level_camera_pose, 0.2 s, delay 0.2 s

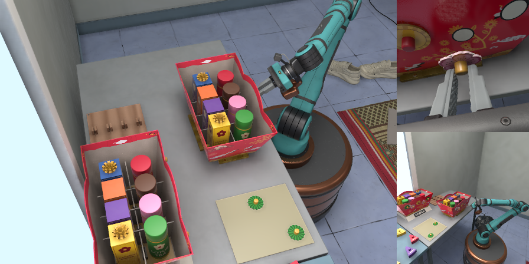R 242 1099 1119, -80 56 -23, -28 0 96, 15. Base. Camera 1188, 0 77 64, 100 -1 0
R560775530420556477472500596015 B500500500

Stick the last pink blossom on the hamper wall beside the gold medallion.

R558775532420556478473500596015
